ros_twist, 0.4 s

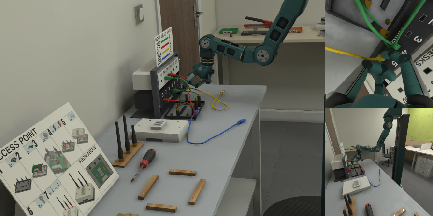R 576 181 865, 60 36 -72, 62 36 70, 22, tips 0 29 106, 12 7 149, -13 8 149. Base. Camera -857 1804 1556, 66 -67 -34, -73 -68 -8

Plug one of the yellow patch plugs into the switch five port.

twist: {linear: {x: 0.040, y: 0.015, z: -0.001}, angular: {x: -0.04, y: 0.04, z: -0.02}}
gripper: {position: 0.007}
thumb: {thumb_x: 0.000, thumb_y: 0.000, thumb_z: 0.000}
index: {index_x: 0.000, index_y: 0.000, index_z: 0.000}
middle: {middle_x: 0.000, middle_y: 0.000, middle_z: 0.000}
cmd_vel: {linear: {x: 0.000, y: 0.000}, angular: {z: 0.000}}
